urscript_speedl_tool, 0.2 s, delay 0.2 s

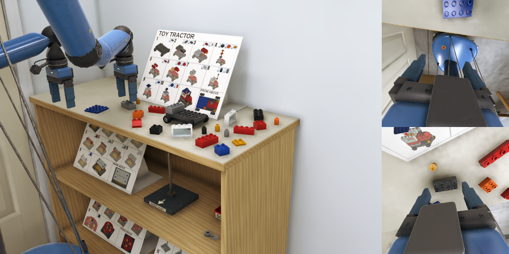R -252 410 1400, 0 100 0, 61 0 -80, 79. L -461 392 1291, 0 100 0, 71 0 -70, 94. Base. Camera 458, -1 36 93, 100 3 0

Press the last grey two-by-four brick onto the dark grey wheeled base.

speedl(in_tool([0.000, -0.001, 0.030, 0.00, 0.00, 0.00]), a=5) # right
rq_move(40) # right
speedl(in_tool([0.000, 0.000, 0.000, 0.00, 0.00, 0.00]), a=5) # left
rq_move(0) # left
set_base([0.000, 0.000, 0.00])
